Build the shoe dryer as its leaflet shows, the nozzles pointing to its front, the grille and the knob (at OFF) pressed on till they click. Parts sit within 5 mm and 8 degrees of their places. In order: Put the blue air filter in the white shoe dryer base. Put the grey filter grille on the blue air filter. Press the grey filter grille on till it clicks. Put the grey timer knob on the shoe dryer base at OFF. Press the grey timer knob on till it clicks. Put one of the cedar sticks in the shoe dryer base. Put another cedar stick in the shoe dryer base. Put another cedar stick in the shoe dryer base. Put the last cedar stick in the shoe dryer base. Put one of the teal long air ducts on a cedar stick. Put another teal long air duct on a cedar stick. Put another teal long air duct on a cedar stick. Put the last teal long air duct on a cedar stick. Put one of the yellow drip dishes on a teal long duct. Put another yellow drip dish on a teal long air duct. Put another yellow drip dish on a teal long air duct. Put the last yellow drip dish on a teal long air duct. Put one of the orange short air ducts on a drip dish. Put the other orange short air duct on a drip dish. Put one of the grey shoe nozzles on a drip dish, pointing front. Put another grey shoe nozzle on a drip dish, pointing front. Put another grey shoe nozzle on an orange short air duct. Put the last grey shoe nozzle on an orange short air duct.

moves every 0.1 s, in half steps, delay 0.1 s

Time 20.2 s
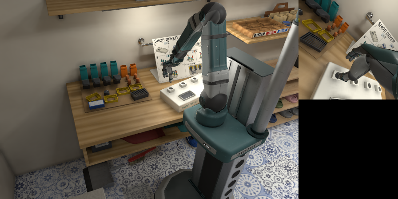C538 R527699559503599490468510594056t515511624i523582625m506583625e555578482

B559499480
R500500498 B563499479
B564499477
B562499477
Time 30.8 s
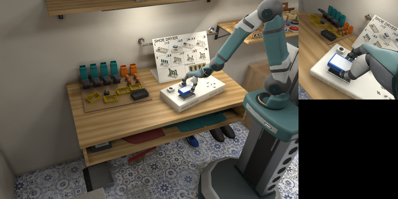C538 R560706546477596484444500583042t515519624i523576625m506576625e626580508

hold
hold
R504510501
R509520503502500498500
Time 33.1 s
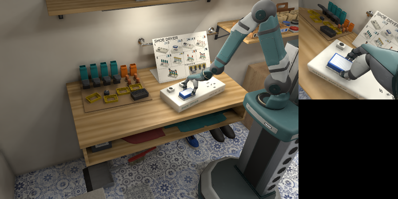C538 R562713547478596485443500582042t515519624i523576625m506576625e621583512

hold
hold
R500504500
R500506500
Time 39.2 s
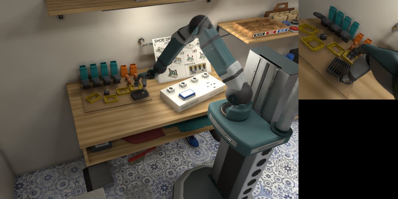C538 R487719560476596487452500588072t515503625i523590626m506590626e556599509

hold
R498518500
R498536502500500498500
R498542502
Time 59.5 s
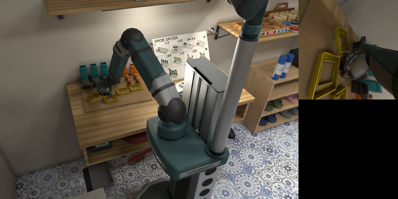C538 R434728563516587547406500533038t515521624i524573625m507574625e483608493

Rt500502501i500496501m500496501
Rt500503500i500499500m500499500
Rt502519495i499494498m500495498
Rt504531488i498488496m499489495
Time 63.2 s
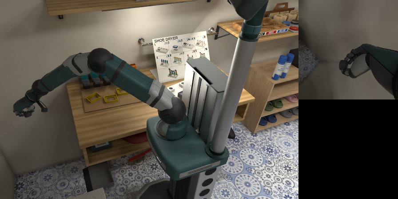C538 R342704482483587546406500465026t515529624i524571625m506569625e452616454

R430494435502488502500t504526490m500488495
R447496450502490502500t503525490
R466498465500494500500t503525491i497484495
R482498481500496500500t503524491
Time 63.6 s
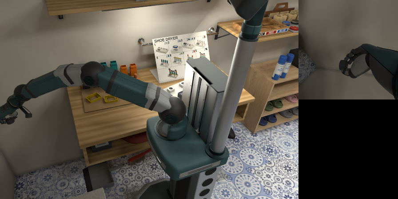C538 R329704471479587545410500457025t515529623i525571625m506569625e447625450

hold
R500500498500500502500
hold
Rt504525490
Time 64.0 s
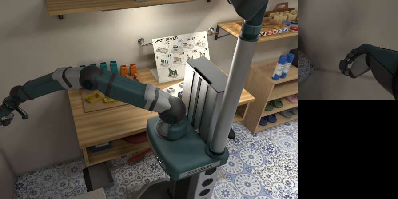C538 R327703468478587545410500456026t515529623i524571625m506569625e446627449

hold
B498500500
Rt504526490i498483495 B494500500
B489500500
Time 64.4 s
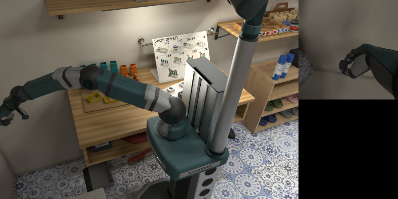C538 R327703468478587545410500456026t515529623i524571625m506569625e447627450

B484500500
B480500500
B475500500
B471500500
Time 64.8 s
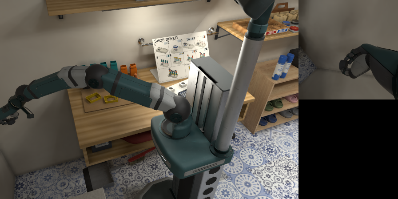C538 R334703471478587545410500456025t515529623i525571625m506569625e455627453

B467500500
B463500501
B459500501
B455500500
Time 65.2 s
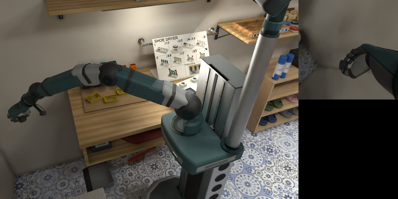C538 R348703476478587545410500456025t515529623i525571625m506569625e469627458

B452500500
B448500500
B445500501
B442500501
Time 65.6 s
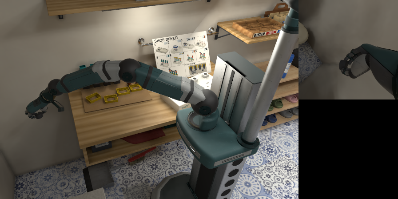C538 R365703483478587545410500456025t515529623i525571625m506569625e484627464

B439500500
B436500500
B433500500
B432500501
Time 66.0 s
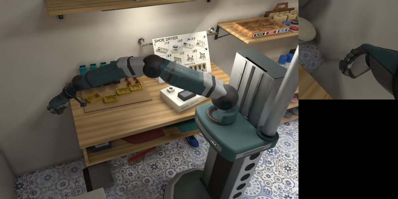C538 R393703493478587545410500456025t515529623i525571625m506569625e515627476

B430500501
Ri497482495 B428500501
B426500500
B426500500
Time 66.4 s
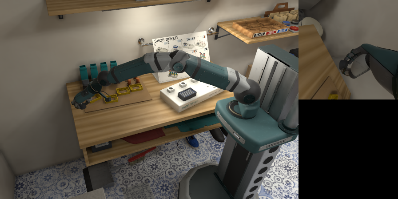C538 R421703504478586545410500456025t515529623i524571625m506569625e544627487

B425500501
B425500501
B424500501
B423500500
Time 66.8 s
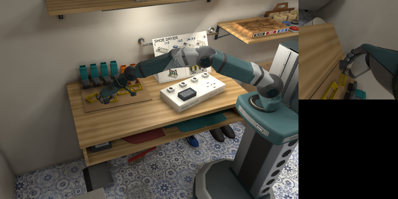C538 R452703516478586545410500456025t515529623i524571625m506569625e574627499

B424500500
B425500500
B425500501
B426500501
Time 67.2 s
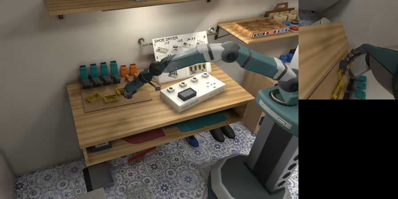C538 R478703526478586545410500455025t515529623i524571625m506569625e597627508

B428500501
B430500500
B431500500
B433500501
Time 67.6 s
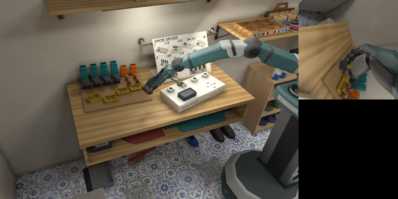C538 R511703539478587545411500455025t515529623i524571625m506569625e633627522

B435500501
B438500501
B441500500
B445500500
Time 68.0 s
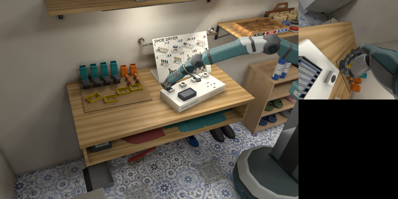C538 R534703547477586545411500455025t515529623i524571625m506569625e652627530

B448500500
B451500500
B454500500
B458500501
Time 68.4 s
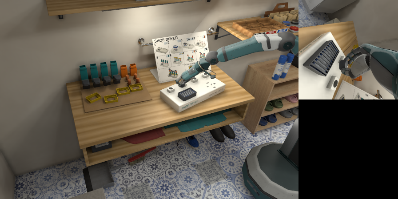C538 R557703557477586545411500455025t515529623i524571625m506569625e678627540

B462500501
B466500500
B470500500
B475500500
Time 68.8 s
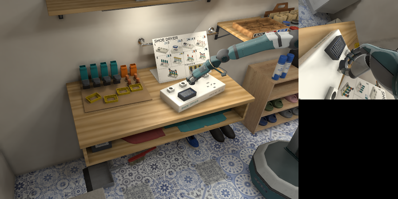C538 R572703562477586545411500455025t515529623i524571625m506569625e692627545

B479500500
Rt505525491i496481494m501487495 B483500500
B488500500
B493500500
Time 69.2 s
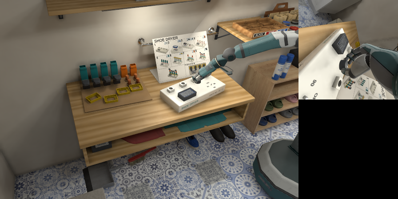C538 R580703565477586545411500455026t516529623i523571625m506568625e699627548

Rt503527491m500488495
Rt501525491i499483495m500489495
Rt500519495i499487497m500492497
Rt500519494
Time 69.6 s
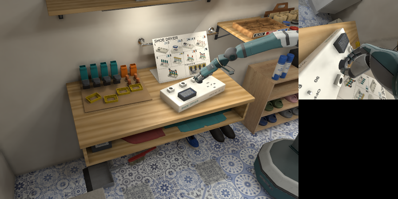C538 R581703566477586545411500455026t517528624i522570625m507568625e700627548

Rt501519494
Rm500493497
hold
Rt502521493i498486496m500491496
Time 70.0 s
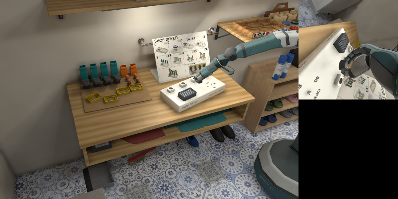C538 R581703566477586545411500455026t516528624i523570625m507569625e700627548

hold
hold
R515504505502500502500
R532510511503500506500
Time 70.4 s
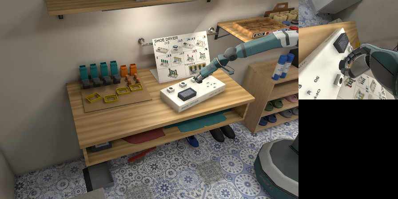C538 R581703566477586545411500455026t516528624i522570625m507569624e700626548

R554516519506500509500
R569522524508498511500t502523492i499485496m500490496
R575524525510498510500t502526490i499483495m499488495
R572524526510500510500t503530489i499482495m499487495
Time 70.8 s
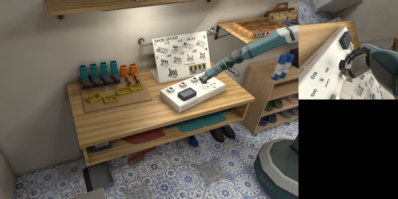C538 R593707570471582549411496454026t516528624i523570625m507569624e707614550

R556520521508500509500t503531488i498481494m499486494
R537514516505500505500
R518506509t504530488
Rt504529489i498482495m500487495
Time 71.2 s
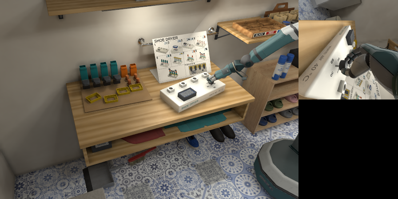C538 R603710574466578553412493454026t514528624i523570625m507569624e709610551

R500500502
Rt504527490i498483495
Rt504526490i498484495m499488495
R500504500501500504500t504525491
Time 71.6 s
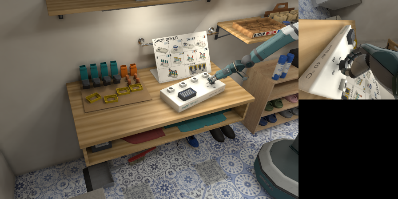C538 R604711574466578553412493454026t514528624i523570625m507569625e709610551

R502508500501500506500i498485495m499489495
R502510500
R500508500
R500508500t504526490i498484495m500488495
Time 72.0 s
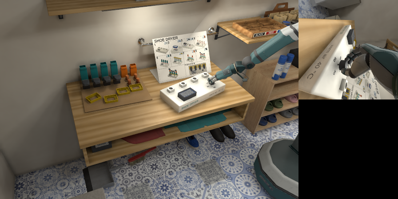C538 R604712574464577553412491454026t515528624i523570625m507569624e709611551

R500508500t504528489i498483495
R500508500
hold
hold
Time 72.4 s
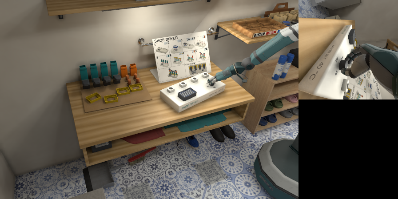C538 R604714574464577553412491454026t515528624i523570625m507569624e708611551

R500506500
R500512500
R500510500
hold
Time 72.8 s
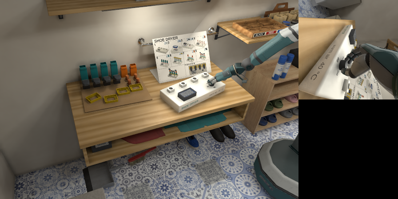C538 R604715574464577553412491454026t515528624i523570625m507569624e708612551

hold
Rt504522493i498487497m499490497
Rt501508498i499495499m500496499
Rt500499500i500501500m500501500
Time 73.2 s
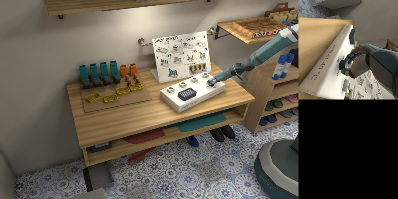C538 R604715574464577553412491454027t515528624i523571625m507569624e708612551

Rt500497500i500503500m501503500
Rt500495500i500505500m501506500
Rt500490500i500508500m500509501
Rt501491500i501505500m499509501
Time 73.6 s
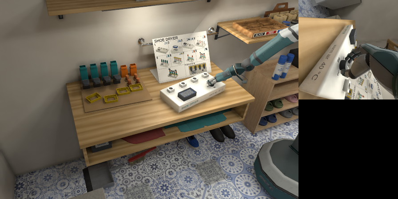C538 R604715574464577553412491454038t514522624i523576625m508575625e708612551

Rt501495501i501500500m499503501
R500500500m499499500
Ri500498500m500497500
R500498500m500498500
R500482500
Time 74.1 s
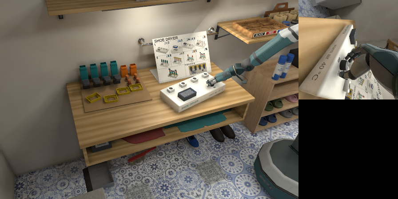C538 R604715574464577553412491454045t515517625i524577625m507577625e708613551

R498466500496502501500
R496472503489508498500
R492488503483512497500
R490498504481514495500
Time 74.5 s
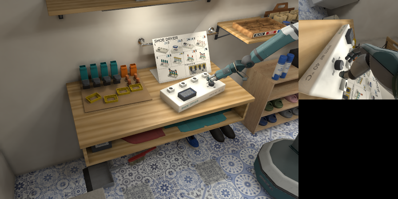C538 R603710574468581549409489459044t515517625i524577625m507576625e709610551

R490500504481514495500
R492498503483514495500
R492498503483514495500
R490498504481514495500
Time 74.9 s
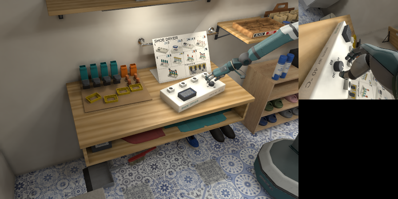C538 R601711575476588541405488470044t515517625i524577625m507576625e709611552

R490500504481516495500
R492500503483516495500
R492500503483516495500
R490500504483516495500
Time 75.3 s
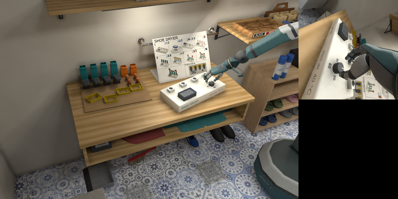C538 R600711575483594531402488483044t515517625i524577625m507576625e707614553

R490500504483516495500
R492500503483516495500
R492500503483516495500
R493498505485516495500
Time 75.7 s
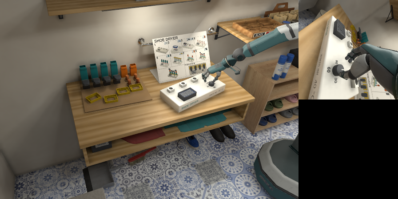C538 R598711575490597521401490495044t515517625i524577625m507576625e706616554

R491498506485516495500
R490500504483518495500
R492502503483518497500
R492500503485518496500
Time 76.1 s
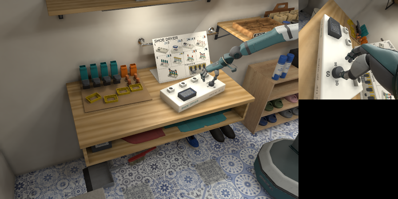C538 R597711576496600509401495511044t515517625i524577625m507576625e704619555

R492502503485516495500
R494506503489514496500
R496510503491510497500
R500520500
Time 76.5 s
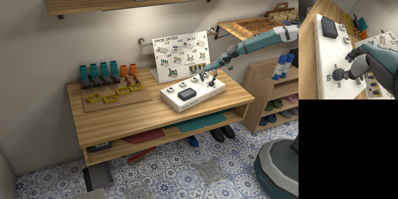C538 R595712576500600501402499522045t515517625i524577625m507576625e703623556

R502532500t500501499
R502544500
R504554499
R504564499t501502501
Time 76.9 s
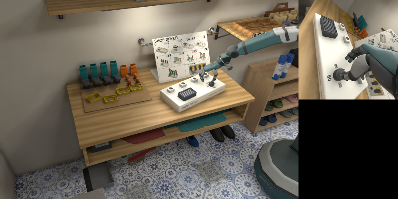C538 R596712576500600500403500522045t514516623i524577625m507576625e702624556

R504572499t502502501
R504574499t502501502
Rt503501502
Rt503500503
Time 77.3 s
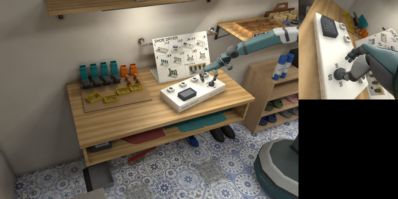C538 R596713576501600499403502522043t513518622i524577625m507576625e702625556

R500570502t504500503
R500558502
R498544502t504499503
R496526503t505499503
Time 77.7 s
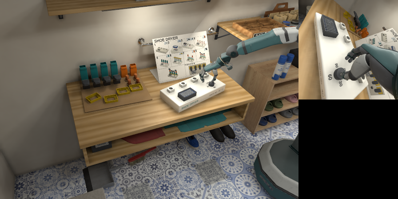C538 R596712576502600499403502522043t514518624i524577625m507576625e702625556

R496506503
R498494500
R500484500
R500482500t501500499
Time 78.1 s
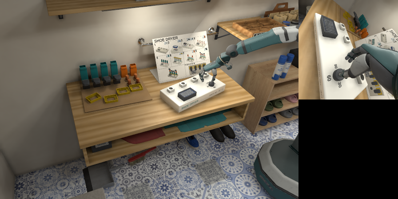C538 R595711576501600500402501522044t518517626i524577625m507576625e703623556

Rt498500498
Rt497500498
hold
R500498502
